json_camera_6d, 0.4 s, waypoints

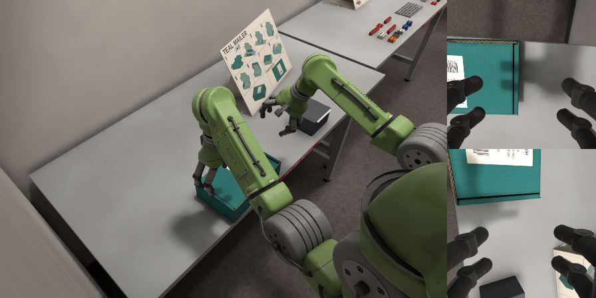R 168 -89 1022, -29 43 85, -70 -71 12, 66, tips 18 -41 146, 18 41 147, -18 40 147, -18 -41 146. L -14 79 874, 2 68 73, -65 57 -50, 79, tips 18 48 147, 18 -47 146, -18 -47 147, -18 48 147. Base. Camera 893, -2 -68 -73
{"right": {"position": [0.168, -0.089, 1.022], "rotation": [-0.655, 0.563, -0.505, -0.699, -0.705, 0.121], "gripper": 0.066, "thumb": [0.018, -0.041, 0.146], "index": [0.018, 0.041, 0.147], "middle": [-0.018, 0.040, 0.147], "ring": [-0.018, -0.041, 0.146]}, "left": {"position": [-0.014, 0.079, 0.874], "rotation": [0.755, 0.468, -0.459, -0.655, 0.565, -0.502], "gripper": 0.079, "thumb": [0.018, 0.048, 0.147], "index": [0.018, -0.047, 0.146], "middle": [-0.018, -0.047, 0.147], "ring": [-0.018, 0.048, 0.147]}, "base": [0.000, 0.000, 0.000]}

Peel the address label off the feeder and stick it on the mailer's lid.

{"done": true}
